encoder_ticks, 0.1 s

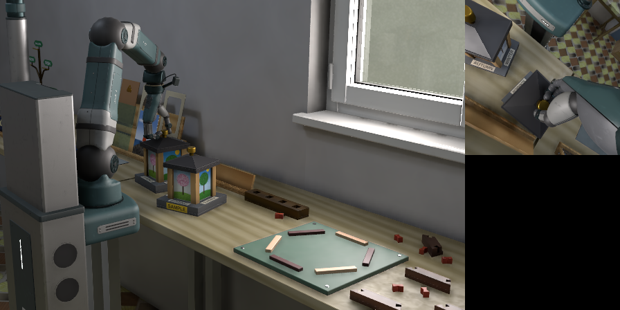R joints -38 13 101 66 -138, 452 259 175, 60 -4 -80, -80 6 -60, 14, tips 16 42 122, 23 70 98, 5 71 104. Torso joints 496. Base. Camera -761 -1630 710, 60 76 -26, 79 -62 1
1621,2198,3197,2795,476,14,16,42,122,23,70,98,5,71,104,496,0,0,2048

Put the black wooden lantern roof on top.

1621,2202,3202,2786,476,0,18,54,117,23,67,98,5,70,104,496,0,0,2048
